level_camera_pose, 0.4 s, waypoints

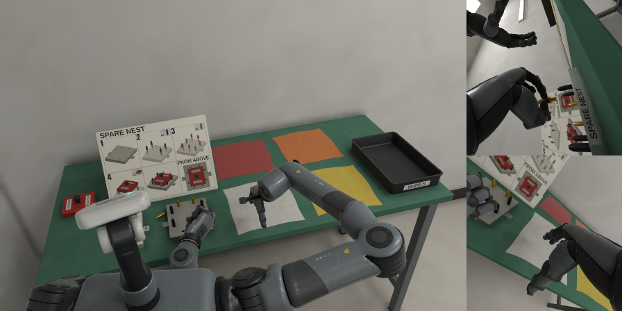R 39 857 888, 0 100 0, -19 0 98, 96, tips 17 -13 122, 29 106 123, 6 107 125, -18 107 121. L -174 873 909, -40 18 90, -84 32 -43, 0, tips 18 -33 107, 25 -55 109, 6 -44 65, -13 -42 58. Base. Camera 1778, -3 58 82, 100 6 0
R510714472500600500481500598096t500500500i500500500m500500500r500500500 L457718477460518590416532457000t500500500i500500500m500500500r500500500 B500500500

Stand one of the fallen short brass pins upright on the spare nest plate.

L456721477t501496499i500504498m500500501r500501501
